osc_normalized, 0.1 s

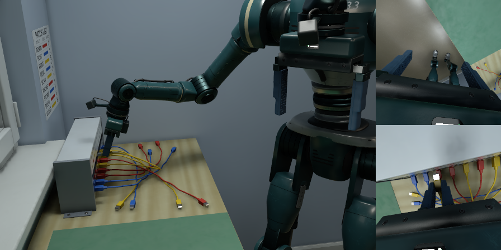R 428 -547 139, 27 -22 -94, -64 -77 0, 14. L 524 181 426, 0 0 -100, 0 -100 0, 110. Base. Camera 1074 430 615, -68 -65 -33, -68 73 -4

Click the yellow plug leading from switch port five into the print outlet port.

[0.018, -0.018, 0.002, 0.000, 0.000, 0.000, 1.00, 0.000, 0.000, 0.000, 0.000, 0.000, 0.000, -1.00, 0.000, 0.000, 0.000]
